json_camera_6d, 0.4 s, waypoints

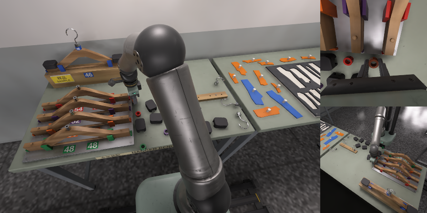R -140 -37 779, 0 62 79, -33 -74 58, 27. Base. Camera 626, 0 -62 -79
{"arm": {"position": [-0.140, -0.037, 0.779], "rotation": [-0.943, 0.263, -0.203, -0.332, -0.742, 0.583], "gripper": 0.027}, "base": [0.000, 0.000, 0.000]}

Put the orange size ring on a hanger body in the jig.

{"arm": {"position": [-0.198, -0.092, 0.639], "rotation": [-0.920, 0.298, -0.255, -0.392, -0.711, 0.583], "gripper": 0.000}, "base": [0.000, 0.000, 0.000]}
